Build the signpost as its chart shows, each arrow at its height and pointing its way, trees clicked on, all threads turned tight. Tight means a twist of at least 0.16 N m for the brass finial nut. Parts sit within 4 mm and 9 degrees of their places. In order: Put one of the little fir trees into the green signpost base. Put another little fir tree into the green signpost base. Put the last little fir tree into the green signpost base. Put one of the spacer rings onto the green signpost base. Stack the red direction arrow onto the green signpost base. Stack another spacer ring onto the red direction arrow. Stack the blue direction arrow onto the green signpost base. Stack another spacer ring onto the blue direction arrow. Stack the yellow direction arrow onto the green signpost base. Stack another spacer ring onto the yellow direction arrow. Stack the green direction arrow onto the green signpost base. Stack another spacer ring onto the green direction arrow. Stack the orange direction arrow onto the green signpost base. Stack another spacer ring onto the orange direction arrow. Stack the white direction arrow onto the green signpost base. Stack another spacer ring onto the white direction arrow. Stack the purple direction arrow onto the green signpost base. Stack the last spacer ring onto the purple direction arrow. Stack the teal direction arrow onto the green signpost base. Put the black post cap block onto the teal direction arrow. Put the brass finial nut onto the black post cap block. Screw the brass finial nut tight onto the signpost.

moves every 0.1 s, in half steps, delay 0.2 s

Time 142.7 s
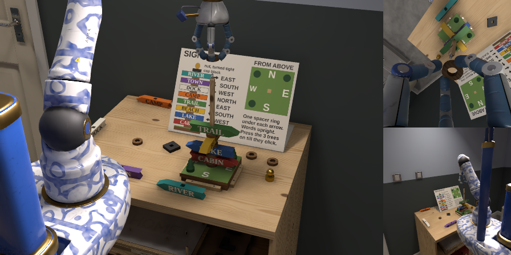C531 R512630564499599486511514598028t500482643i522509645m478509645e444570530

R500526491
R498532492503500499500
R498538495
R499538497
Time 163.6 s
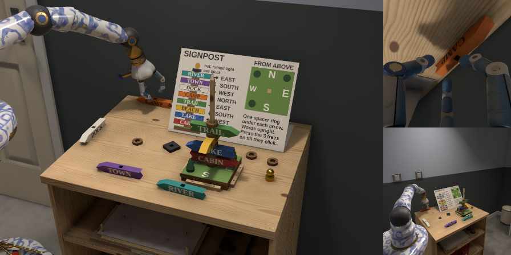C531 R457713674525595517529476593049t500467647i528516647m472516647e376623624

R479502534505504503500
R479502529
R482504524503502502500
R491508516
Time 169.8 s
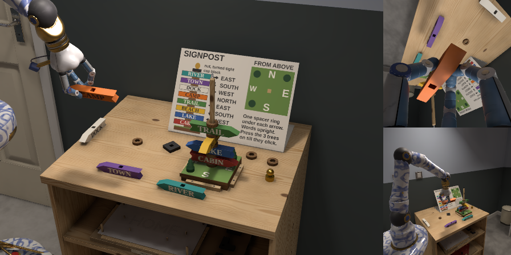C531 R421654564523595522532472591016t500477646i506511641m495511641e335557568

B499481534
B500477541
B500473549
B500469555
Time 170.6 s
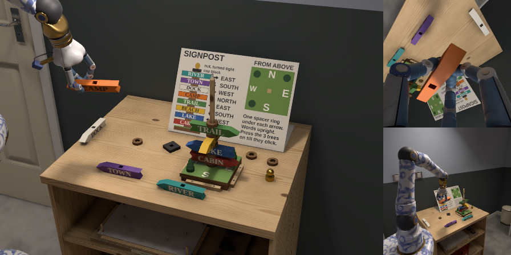C531 R418654575517595527506472596016t500477646i506511641m495511641e335557557

B501457577
B501456580
B501455581
B501454582
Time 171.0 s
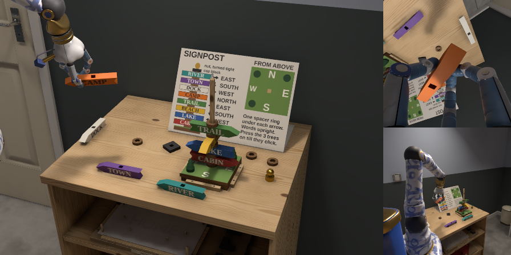C531 R414654583510595530484472595016t500477646i506511641m495511641e337557547

B501455581
B501456580
B501457577
B501457576
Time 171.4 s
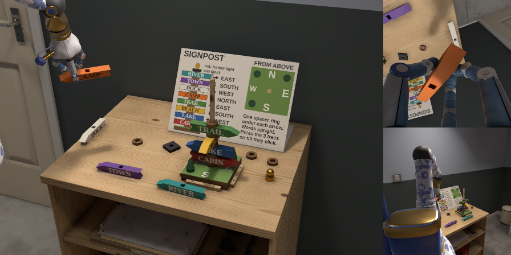C531 R407654591502595532461471588016t500477646i506511641m495511641e342557536

B500461571
B500462568
B500465562
B500468557
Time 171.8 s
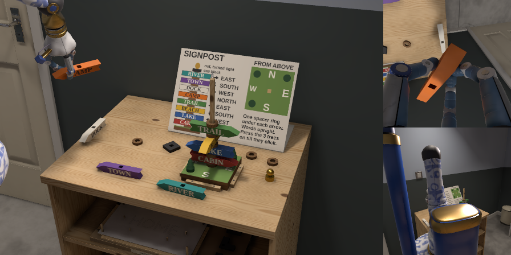C531 R400654596495595531442471577016t500477646i506511641m495511641e348557528

B500472550
B500476544
B500480537
B500484529
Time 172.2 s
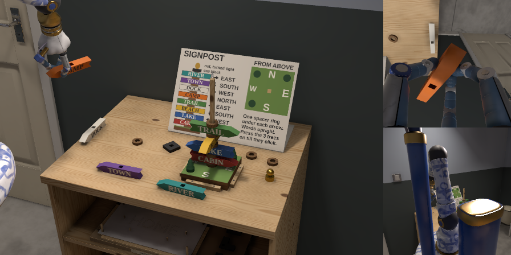C531 R393654599490595530430472566016t500477646i506511641m495511641e354557523

B499488521
B499493513
B500497505
B501495501
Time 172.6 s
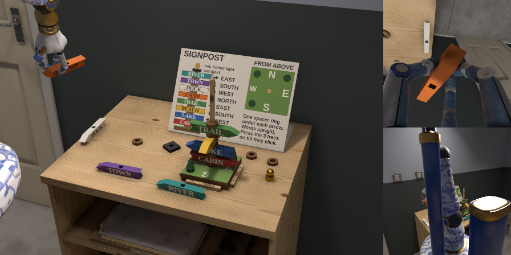C531 R390654600487595529425471560016t500477646i506511641m495511641e358557521

B501489500
B502481500
B503473500
B503466500
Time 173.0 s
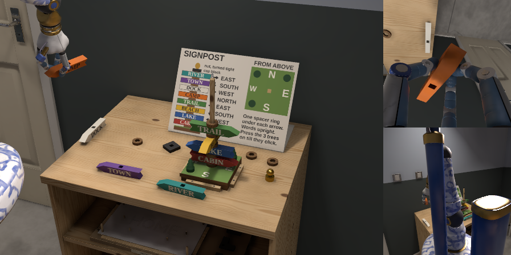C531 R393654599487595529425472560016t500477646i506511641m495511641e361557520

B504460500
B505454500
B505449500
B506444500
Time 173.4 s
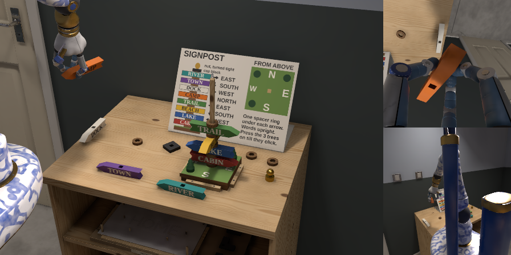C531 R408654595487595529425472560016t500477646i506511641m495511641e374557516

B506441501
B506439501
B506439500
B507437500
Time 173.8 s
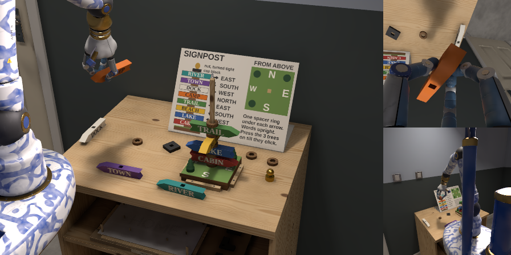C531 R433654588487595529425471559016t500477646i506511641m495511641e398557510

Rm515482485 B506439500
B506443501
B506445501
B505450500
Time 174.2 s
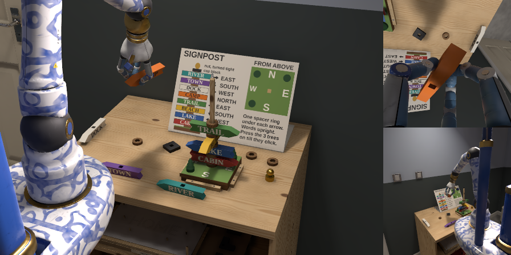C531 R458654581487595529425471559016t500477646i506511641m495511641e424557502

B504455500
B504461500
B503469500
B503476501
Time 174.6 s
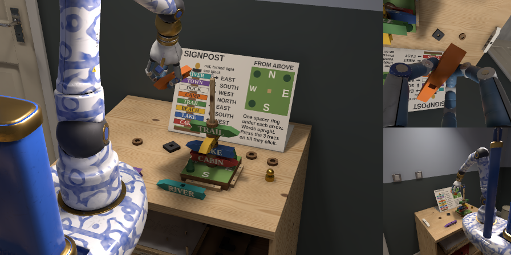C531 R479654575487595529425471559016t500477646i506511641m495511641e446557496

B502482501
B501490500
hold
hold
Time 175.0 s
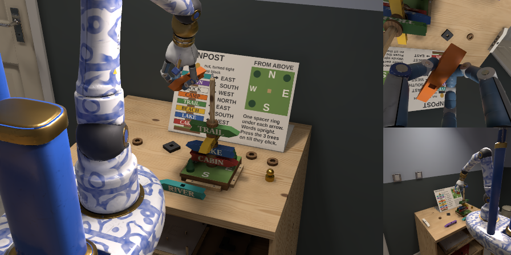C531 R488654573487595529425471559016t500477646i506511641m495511641e457557493

hold
hold
hold
hold
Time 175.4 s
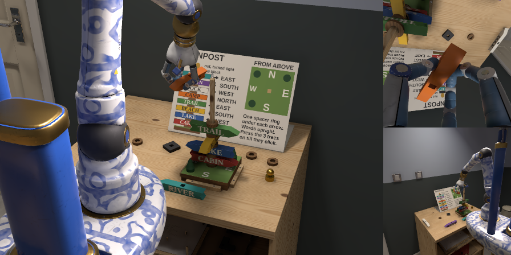C531 R489654573487595529425471559016t500477646i506511641m495511641e457557493

R499484493
R500466484500502500500
R501440478498508503500
R501422478494518506500
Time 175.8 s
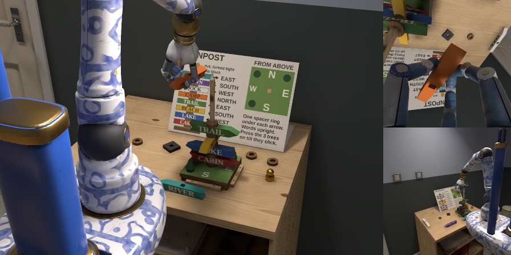C531 R488651572487595529425471559016t500477646i506511641m495511641e457557492

R499428486488540509500
R499446497482558515500
R502458505480566516500
R505462507480568516500
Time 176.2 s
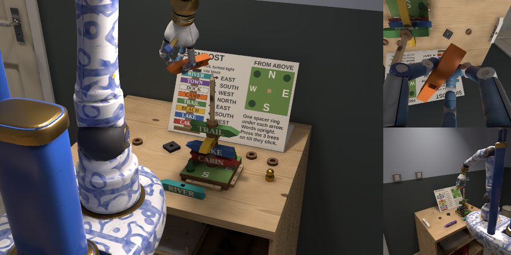C531 R488637568488596526442472576016t500477646i506511641m495511641e456555483

R508464509480568514500
R515468511481570513500
R523478513481570510500
R531486510481570510500
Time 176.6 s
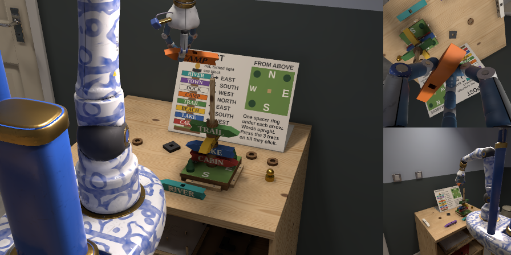C531 R490628569488598517491482598016t500477646i506511641m495511641e456556488

R535492511482570508500
R537498507483570506500
R536502506482570504500
R538504505481570501500
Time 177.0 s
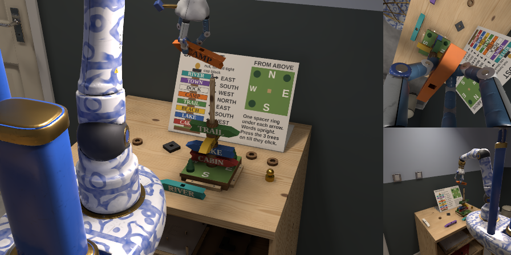C531 R497626571488599509544497590016t500477646i506511641m495511641e458558497

R538506505481570501500e504520550
R536506504482570499500
R536506504483570497500
R537508503484570496500
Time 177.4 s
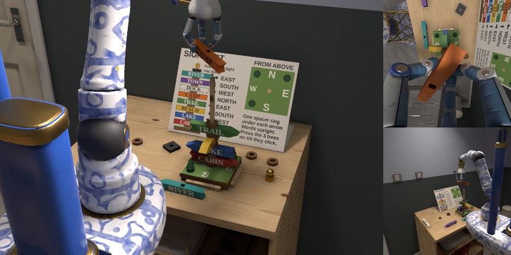C531 R505627572489599500584509554016t500477646i506511641m495511641e460562508

R537510503482572495500
R537510503483570493500
R542512503483566493500
R545514502484558491500
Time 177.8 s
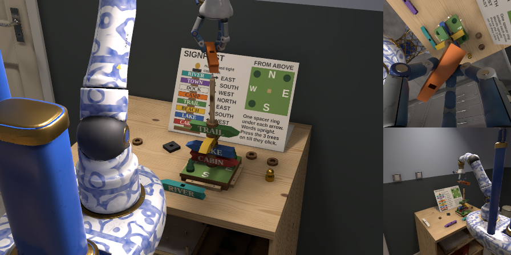C531 R513628573490599492599511501016t500477646i506511641m495511641e463567518

R542516503490538494500
R532516500497518498500
R519510499
R505502498501500498500
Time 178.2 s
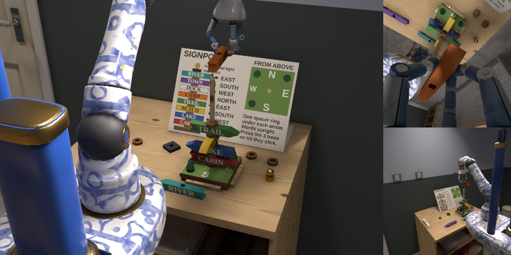C531 R522632573490598486593504464016t500477646i506511641m495511641e468575527

hold
hold
R487506499499500502500
R474514501500500504500
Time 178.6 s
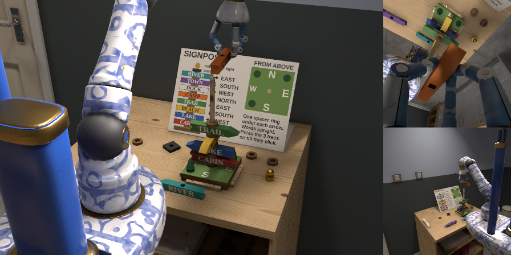C531 R524633573490599486593504463016t500477646i506511641m495511641e469576527

R469520501500500504500
R473526499500500504500
R482528499
R491530500
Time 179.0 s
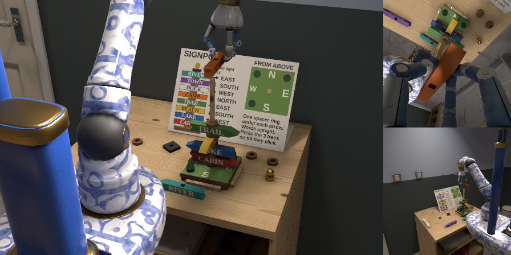C531 R518636573488598486593506463016t500477646i506511641m495511641e467574527

R497534501
R500538500e494508510
R501552498e494512515
R500568500
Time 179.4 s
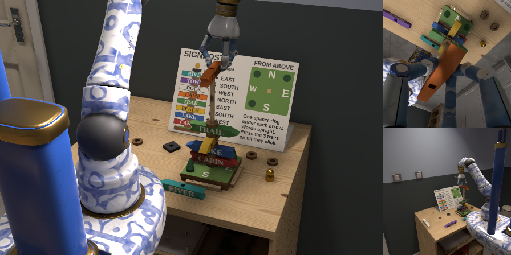C531 R517644573487598486593507463016t500477646i506511641m495511641e465574527

R500586500
R500596500
R500600500m515484487
R500590500t500520491i488489491m512489491
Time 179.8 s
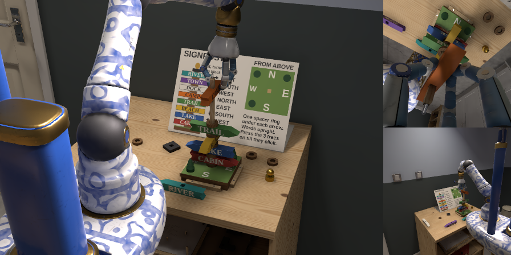C531 R517660573487598486593507463016t500477646i506511641m495511641e465578531

R500566500t500507497i496496497m504495497
R500540500t500499500i501500500m499500500
R500518500t500499500i501500500m499500500
Rt500499500i502501500m499501500
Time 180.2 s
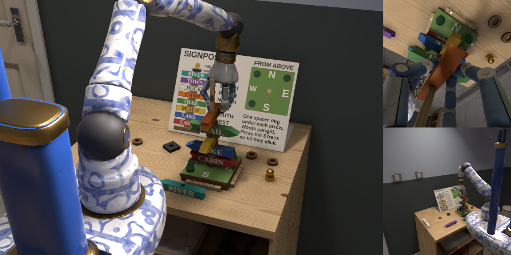C531 R517678573487598486593507463017t500476646i506511641m494511642e466583536

R500500500t500498500i502501500m498501500
Rt500495500i508503501m492503501
Rt500488499i518506503m480507503
Rt500490500i519505504m480505504
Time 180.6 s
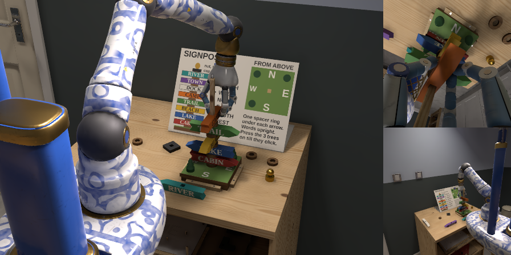C531 R517680573487598486593507463022t500473647i509513642m492513642e466584537

Rt500495500i514503503m485503503
Ri508501502m492501502
R500496500m496500501
R503484504
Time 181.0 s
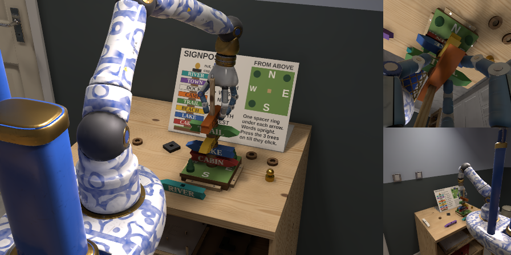C531 R517679573487598486593507463052t500463646i528518646m472518646e466584537

R508468509500498500500
R521448519503484502500i501500500m499500500
R535438527505468503500
R545450526509450505500
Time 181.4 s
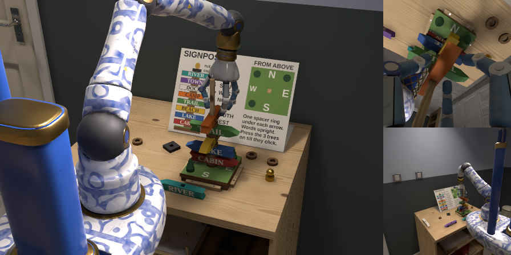C531 R518674575487598486593507465055t500464646i530518646m470518646e467583536

R547472522510436506500
R552492518510430506500
R554508514511428504500
R553522512511428504500
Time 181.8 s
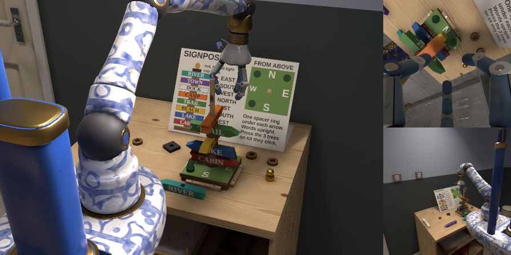C531 R528665580489599488599512506055t500464646i531518646m469518646e474585535

R550528510511428504500e538528505
R543536508511428504500
R538542505511428501500
R530546503509428500500
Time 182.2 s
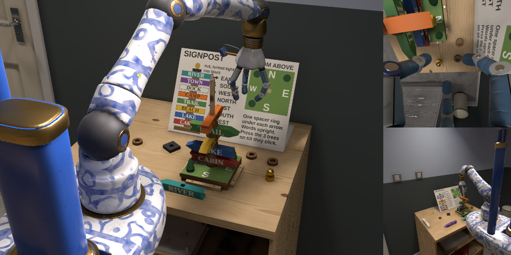C531 R539670583491599491580513558055t500464646i531518646m469518646e484591535

R524550502509428500500
R517552503509428500500
R512556500507428499500
R505556498507428499500
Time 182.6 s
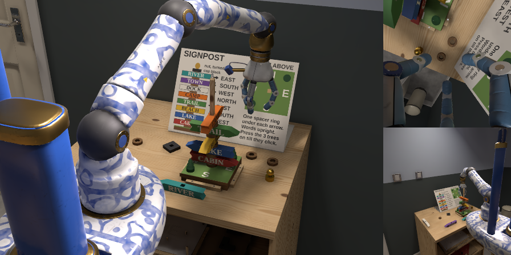C531 R546681583494600494537508592056t500464646i531518646m469518646e491595535

R502556497507428499500
R502556497507428499500
R499558497505430498500
R499562497504434497500
